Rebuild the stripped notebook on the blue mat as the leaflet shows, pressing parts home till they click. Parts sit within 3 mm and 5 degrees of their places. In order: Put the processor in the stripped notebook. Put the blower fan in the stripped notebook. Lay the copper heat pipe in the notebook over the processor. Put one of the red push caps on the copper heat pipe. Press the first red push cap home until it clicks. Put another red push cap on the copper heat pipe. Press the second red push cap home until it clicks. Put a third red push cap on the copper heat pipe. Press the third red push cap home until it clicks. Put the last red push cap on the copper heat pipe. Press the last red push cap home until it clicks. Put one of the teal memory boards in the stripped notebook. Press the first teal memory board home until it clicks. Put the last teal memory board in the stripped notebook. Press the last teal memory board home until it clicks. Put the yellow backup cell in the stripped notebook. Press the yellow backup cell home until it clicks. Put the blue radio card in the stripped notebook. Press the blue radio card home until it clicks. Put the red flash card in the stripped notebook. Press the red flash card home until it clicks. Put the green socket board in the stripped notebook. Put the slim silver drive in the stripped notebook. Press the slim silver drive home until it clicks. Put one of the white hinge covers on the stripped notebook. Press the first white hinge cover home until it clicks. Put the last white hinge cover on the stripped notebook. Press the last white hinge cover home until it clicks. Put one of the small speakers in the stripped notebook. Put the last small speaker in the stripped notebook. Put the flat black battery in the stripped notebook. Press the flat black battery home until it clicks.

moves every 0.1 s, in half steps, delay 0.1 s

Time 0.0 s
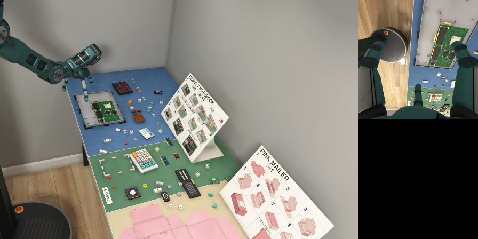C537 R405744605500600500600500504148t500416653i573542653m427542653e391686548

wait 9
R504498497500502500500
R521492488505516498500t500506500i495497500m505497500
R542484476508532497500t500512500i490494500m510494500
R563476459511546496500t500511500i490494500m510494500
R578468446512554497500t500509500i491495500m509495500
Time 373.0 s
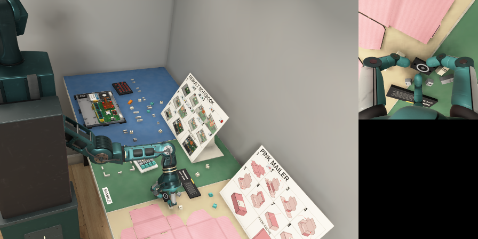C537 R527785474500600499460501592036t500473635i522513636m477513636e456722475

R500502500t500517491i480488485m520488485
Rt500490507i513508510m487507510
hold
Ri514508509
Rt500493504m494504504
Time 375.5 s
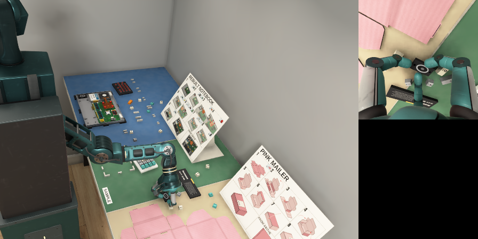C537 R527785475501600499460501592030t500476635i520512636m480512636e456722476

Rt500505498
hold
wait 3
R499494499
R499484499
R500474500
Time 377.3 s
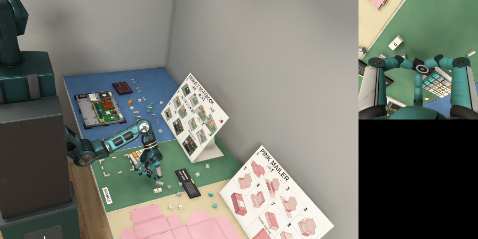C537 R504775500501600500430501572028t500480634i520512636m480512636e436735483

R424502583501468501500
R425502584501468501500
R425500584500466500500
R425500584500466500500
R425500582501468501500
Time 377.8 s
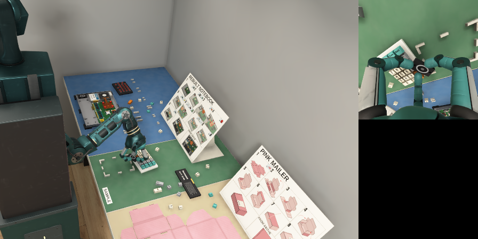C537 R484775523501600500412501547028t500480634i520512636m480512636e424739488

R427500583501468501500
R425500584501466501500
R425500584501466501500
R425500584501466501500m508496496
R425500584500466500500
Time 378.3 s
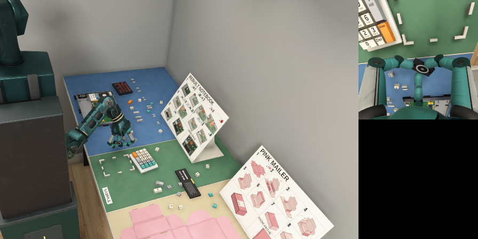C537 R465775545500600500402500518028t500480634i520512636m480512636e415739494

R424500583500468500500
R425498584501468501500
R425500584501468501500
R425500584501466501500
R424500583501466501500
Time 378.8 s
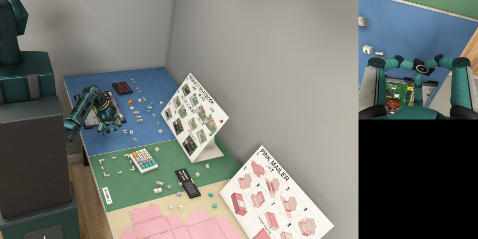C537 R445775567500600499401500488028t500480634i520512636m480512636e409735504

R427500580501468501500
R433500575500470500500
R448504558501476499500
R466510539503484500500
R484514518t500503498
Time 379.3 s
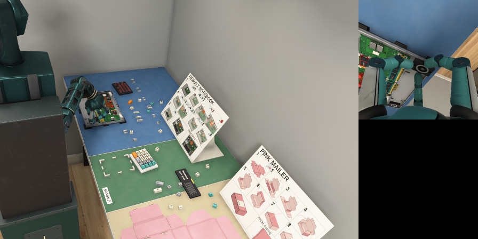C537 R427775587501600499408500461028t500480634i520512636m480512636e402728516

R494514505501498501500
R500512500
R501510499i492496496
R501506499m508496495
R500504500i491496496m509496495
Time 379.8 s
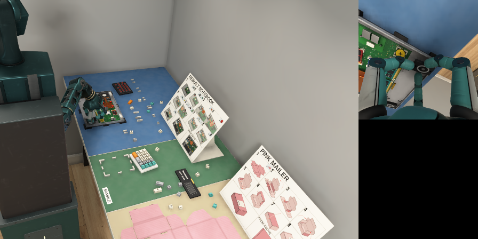C537 R424779589500600500409500458027t500482633i520512636m480512636e402727517

Ri491496495m509496495
Ri491496495m509496495
Rt500500501i491496495m509496495
Ri491496495m509496495
Ri491496495m509496495
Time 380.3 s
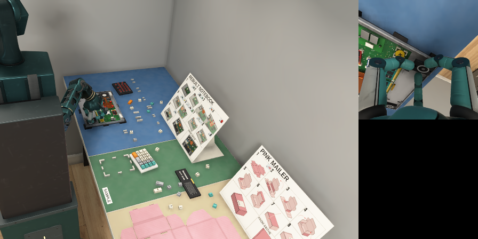C537 R425779590500600500409500458027t500482633i520511636m480512636e402728517

R501500499500502500500t500501500
R504500499
R504502499
R500504500
R496504501
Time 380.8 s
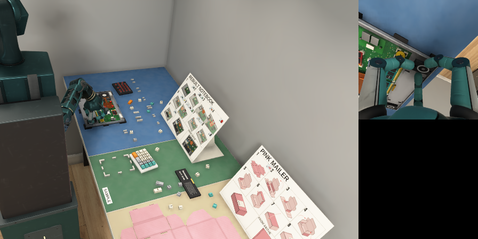C537 R425780589500600500409500459027t500482634i520511636m480512636e402727517

R496504501
R499506501
R500510500
R500510500
R500508500
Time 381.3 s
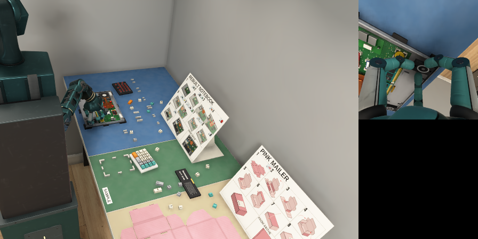C537 R425781590500600500409500459027t500482634i520512636m480512636e402727517

hold
R499502499t500501499
hold
hold
Ri496498498m504498498
Rt500500501i499500500m501500500
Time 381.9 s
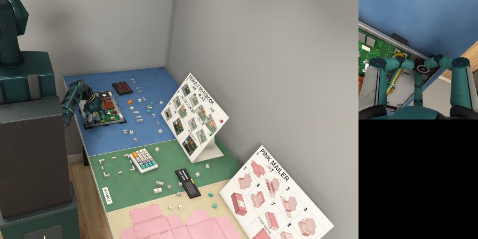C537 R425782590500600500409500459027t500482634i520511636m480512636e402727517

Rt500499500i501500500m499500500
Rt500498500i502501500m498501500
Rt500497500i503502501m498501500
Rt500497500i504502501m497502500
Rt500497500i505503501m499501500
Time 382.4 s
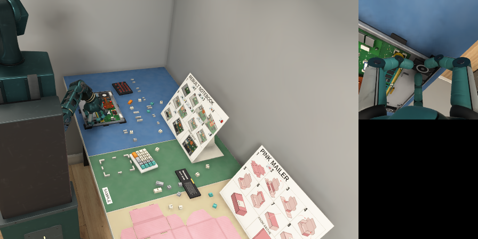C537 R425782589500600500409500459030t500479634i520512635m478513636e402728516

Ri505503501
Ri505503501
hold
R500500500i503502502
R500498500
R500484500
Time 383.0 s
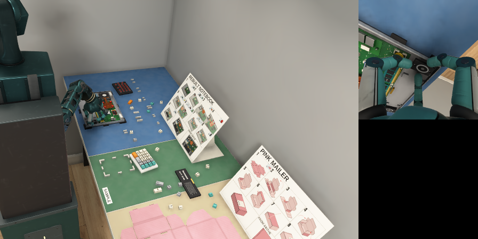C537 R425782589500600500409500459036t500477634i525514636m477513636e402728516

R500466500
R500454500t500498501i498499500
R500454500t500497501i497498499
R500466500t500497501
R501480501t500498501
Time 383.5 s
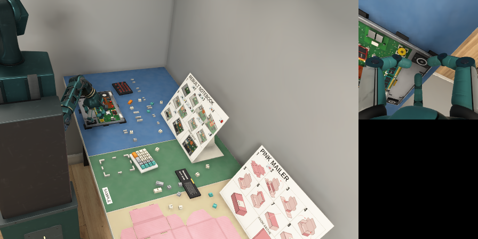C537 R425774589500600500409500459037t500475635i525515637m477513636e402727517

R501490501m499500500
R500494500t500499501
hold
hold
hold
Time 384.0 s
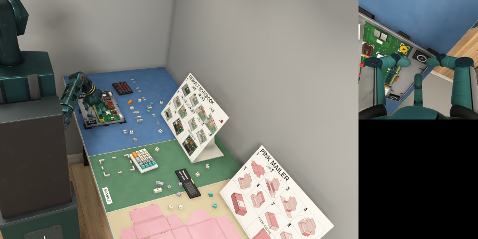C537 R425771589500600500409500459038t500473636i524514636m476514636e402726518

Rt500498502i502501502m498501502
Rt500486511i512507511m488507511
Rt500471516i530517517m470517517
Rt500452513i540523514m460523514
Ri536521505m464521505
Rt500473499i522513499m478513499
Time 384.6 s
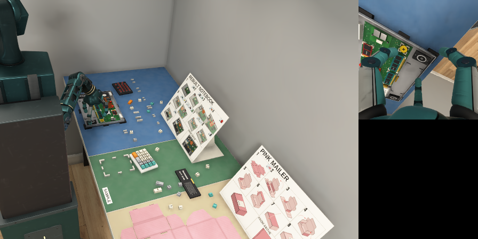C537 R425771589500600500409500459117t500433654i558533655m442533655e402726518

hold
hold
hold
R520500498500498500500t500511500i496497499m505497499
R545500496500494500500t500515500i491495499m509495499
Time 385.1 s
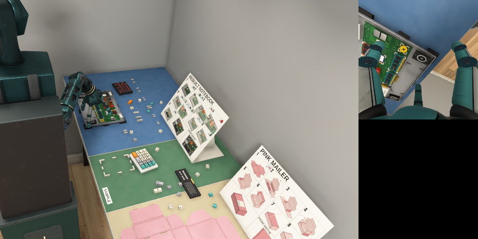C537 R425771589500600500409500458148t500416652i573542653m427542653e402726518

R570500493500490500500t500512500i491495500m509495500
R585500493500486500500t500507500i490494500m510494500
R594500493500484500500t500504500i490494500m510494500
R595500492500484500500t500504500i490494500m510494500
R597500490501484499500t500505500i490494500m510494500
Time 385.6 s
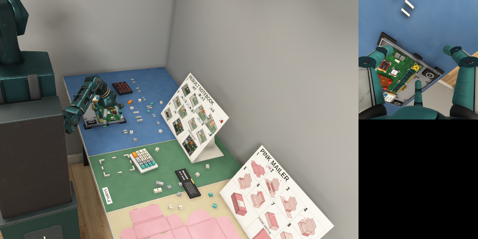C537 R445771588500600500414499448116t500433653i557533653m443533653e411726517

R595500492501484499500t500506500i492495500m504498500
R591500493500486500500t500507500i496498500m504498500
R585500493500488500500t500508500i497498500m504498500
R567500493501490499500t500501500i494497500m506496500
R545500496501492499500t500514499i476486496m523487496
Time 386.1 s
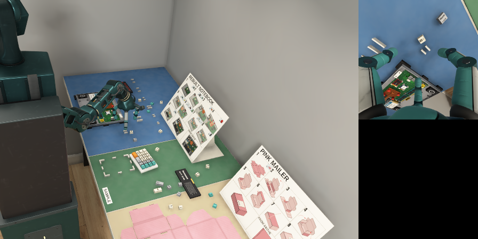C537 R469771586500600500422499438096t500443653i548528653m452528653e424721517

R521500500t500501500i500500499m501500500
R507498499t500501499i506504500
Rt500496500
Rm495503500
hold
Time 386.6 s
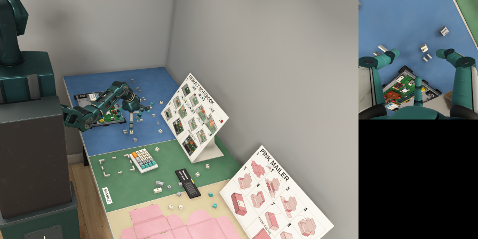C537 R474771585500600500423500436090t500446652i546526652m454526653e428720517

B494500503
B483500508
B471500515
B460499521
R502496493 B450499526
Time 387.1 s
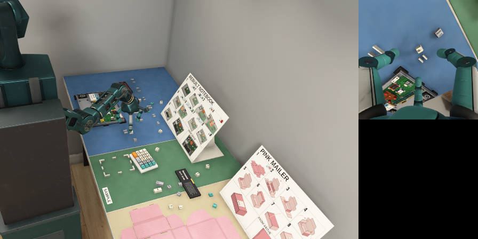C537 R473772580500600500425500434092t500445652i547527652m453527652e429720511

R500498497 B442498529
B437498532
B434498533
B433498532
R500498500 B435498533
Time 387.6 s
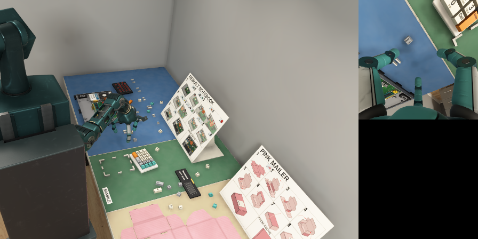C537 R472771558500600500433500426092t500445652i547527652m453527652e435720487

B438498532
B444498528
B452499524
B462499518
R501502502 B473499513
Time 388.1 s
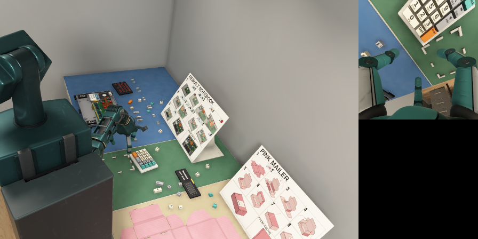C537 R473771538500600500441500419092t500445652i547527652m453527652e444720462

B484500508
B495500499
B500500488
B501500474
R501502502 B500500459
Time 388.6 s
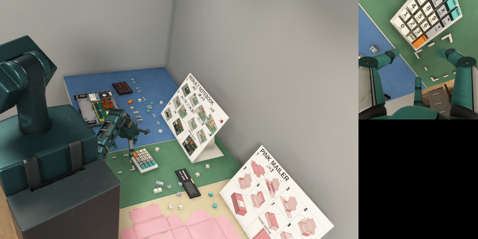C537 R477771534500600500441500419092t500445652i547527652m453527652e448720456

R505500497 B500500447
B500500436
R503500498 B500500430
B500500425
B500500425
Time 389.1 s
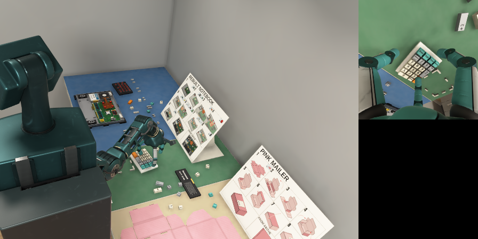C537 R510771523500600500425500434092t500445652i547527652m453527652e464720454

R500498500 B500500427
B500500432
B500500440
B500500452
R496500502 B500500465
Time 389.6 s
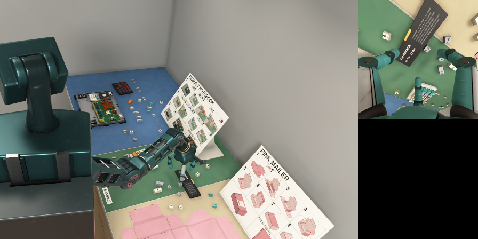C537 R544771502500600500411500454092t500445652i547527652m453527652e482719446

B500500480
hold
R496500502
hold
hold
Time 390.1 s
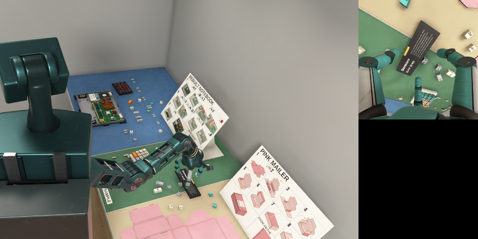C537 R550771497500600500409500459092t500445652i547527652m453527652e487720444

hold
hold
R498504503
R496510507500498500500
R497510505
R499508502
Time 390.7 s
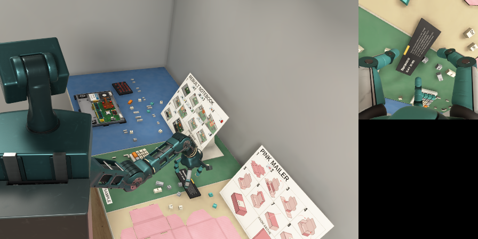C537 R549772498500600500409500458092t500445652i547527652m453527652e486720444

R500508500
R500510500
R500506500
R500504500
hold
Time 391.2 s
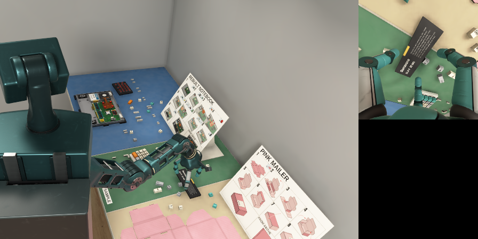C537 R549774498500600500409500458092t500445652i547527652m453527652e486720444

hold
hold
R500516500
R500534500
R500538500
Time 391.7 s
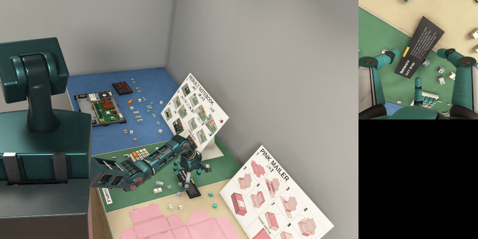C537 R549777498500600500409500458092t500445652i547527652m453527652e486720444

R500530500500502500500
R500518500
R498508499500500500500
R500502500
hold
hold
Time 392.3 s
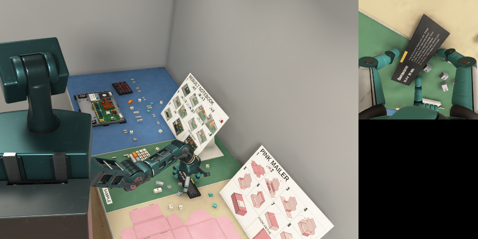C537 R549782498500600500409500459092t500445652i547527652m453527652e487719444

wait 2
Rt500506500i495497500m505497500
Rt500511500i490494500m510494500
Rt500512500i489494500m511494500
Rt500512500i490494500m510494500
Rt500499500i490494500m510494500
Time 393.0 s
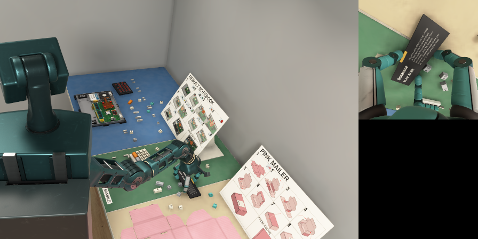C537 R549782498500600500409500459076t500454653i540523652m460523652e487719444

Ri490494500m511494500
Rt500502499i493496500m507496500
Rt500510498i495497498m505497498
Rt500516497i490494496m510494496
Rt500520496i484491494m516491494
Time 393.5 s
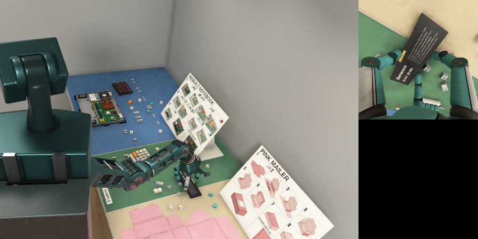C537 R549782498500600500409500459069t500452652i535520652m465520652e487719444

hold
hold
R500492500i486492496m514492496
R499484502
R499474502
R496468502
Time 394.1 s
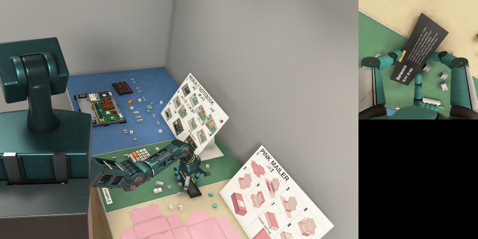C537 R549781498500600500409500459066t500452652i533519651m467519651e486719444

R481456507500504500500
R459448517500508500500
R430460529500510500500
R408482537500514500500
R398496542500516500500
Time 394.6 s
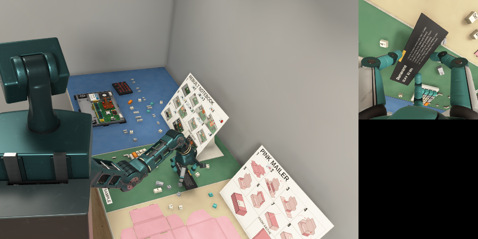C537 R541771502500600500407500463066t500452652i533519651m467519651e481722446

R397498544500516500500
R398498542500514500500
R399500541499514502500
R402500540499514502500
R407498539500514500500
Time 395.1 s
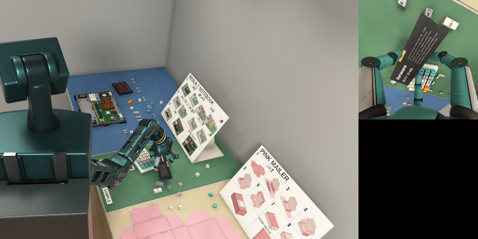C537 R514771513500600500403500476066t500452652i533519651m467519651e467726451

R427498530500512500500
R450498520500508500500
R473498509
hold
R500500500
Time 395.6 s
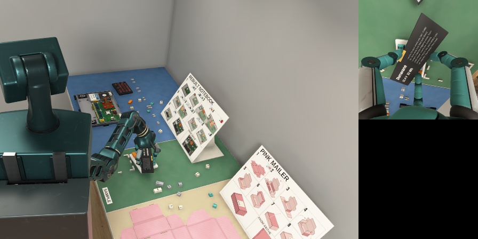C537 R497771520500600500401500485066t500452652i533519651m467519651e459724455

hold
hold
B500500501
B500500508
B500500521
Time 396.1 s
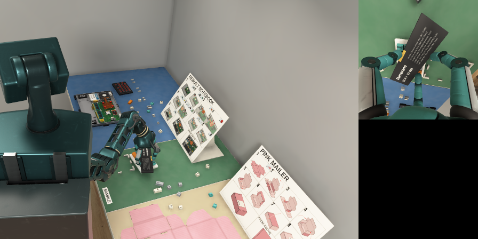C537 R496771520500600500401500485066t500452652i533519651m467519651e459724455

B500500538
R497498501 B500500552
R494498501 B500500563
B500500570
B500500573
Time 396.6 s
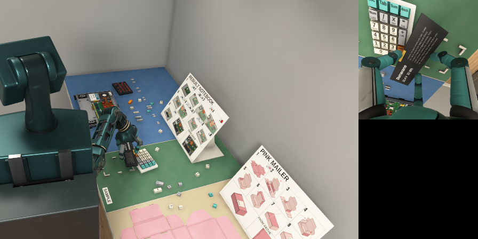C537 R471771527500600500405500468066t500452652i533519651m467519651e448724457

B500500573
B500500570
B500500563
B500500552
B500500539
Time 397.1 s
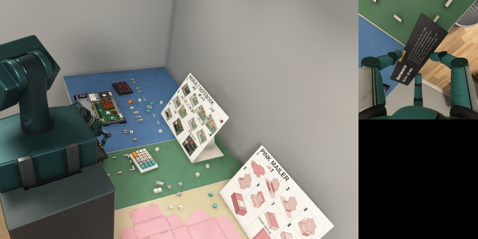C537 R433771529500600500416500445066t500452652i533519651m467519651e428724455

B500500524
R504498500 B501500510
B506500500
B515500494
B525500491
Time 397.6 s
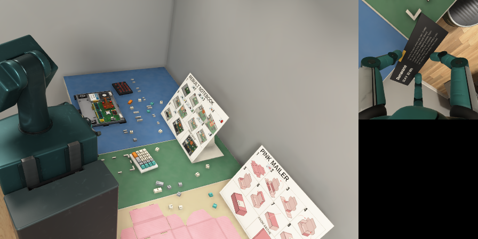C537 R424770529500600500420500441066t500452652i533519651m467519651e421724454

B535500488
B544499485
B552499483
B559499482
B564499481
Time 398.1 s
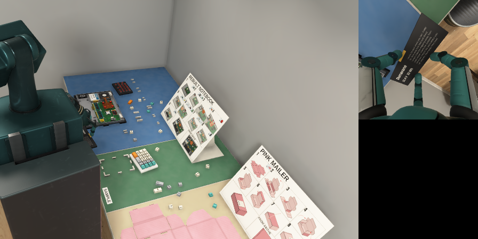C537 R419770548500600500417500445066t500452652i533519651m467519651e414724471

R499500503 B567499479
R501500502 B570499478
B570498478
B569498477
B567499480
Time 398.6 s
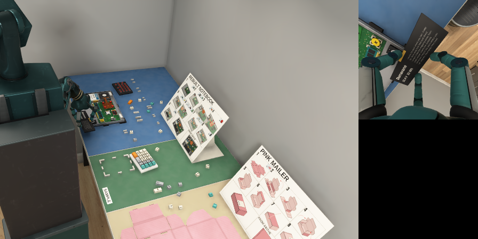C537 R412771579500600500412500452066t500452652i533519651m467519651e401724502

B564499482
R499498498 B558499482
B551499483
B544499486
B535499489
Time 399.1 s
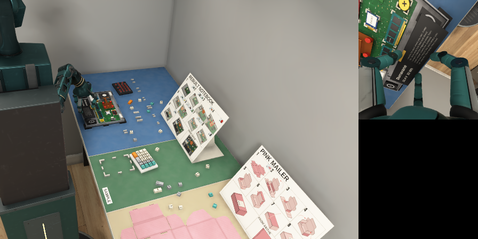C537 R408771607500600500409500458066t500452652i533519651m467519651e391724532

B525499493
B514500497
hold
hold
hold
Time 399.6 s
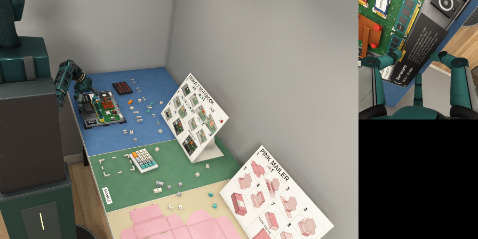C537 R407771615500600500409500459066t500452652i533519651m467519651e388724543

hold
hold
hold
hold
hold
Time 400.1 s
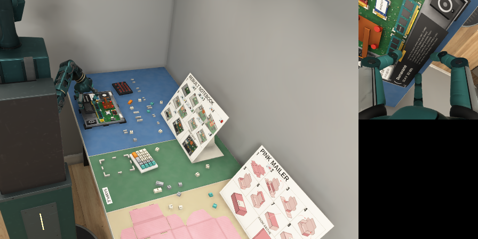C537 R407771615500600500409500459066t500452652i533519651m467519651e388724542

R496504501
R491510505
R491512505
R497512503
R500510500
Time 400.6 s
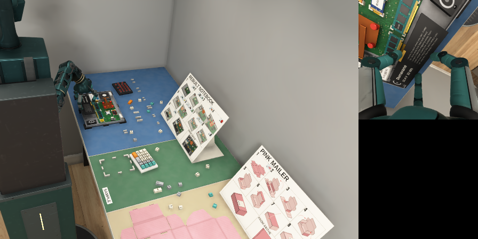C537 R406773615500600500409500459066t500452652i533519651m467519651e388724543

R500508497
R499504499
R500502500
hold
R500500500
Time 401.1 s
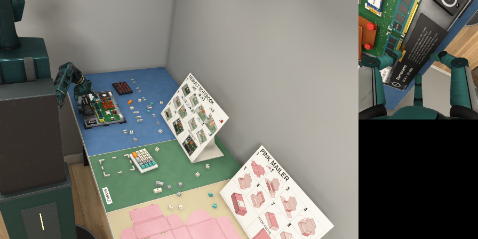C537 R406775615500600500409500460066t500452652i533519651m467519651e387724542

hold
hold
R500502500
R499506501
R499506501
R499506501
